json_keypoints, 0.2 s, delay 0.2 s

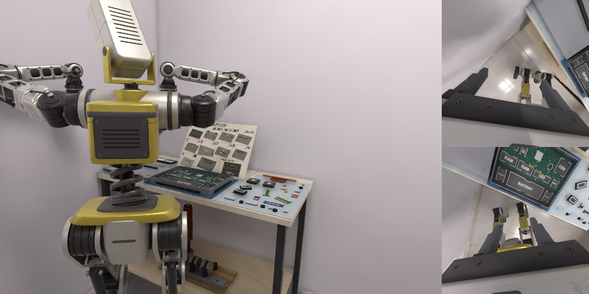R 275 -100 303, 0 0 -100, 0 -100 0, 60. L 371 290 294, 0 0 -100, 0 -100 0, 110. Base. Camera -816 -156 427, 97 -15 -20, -15 -99 3
{"right": {"points": [274.9, -100.4, 423.3, 275.1, -59.8, 303.4, 275.1, -140.2, 303.2]}, "left": {"points": [370.5, 290.4, 413.7, 370.6, 225.2, 293.8, 370.4, 355.2, 293.6]}, "base": [0.0, 0.0, 0.000]}

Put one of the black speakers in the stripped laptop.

{"right": {"points": [274.8, -194.8, 360.7, 275.3, -154.8, 240.6, 274.8, -235.2, 240.8]}, "left": {"points": [370.5, 290.1, 413.7, 370.6, 225.0, 293.8, 370.5, 355.0, 293.7]}, "base": [0.1, 0.0, 0.000]}
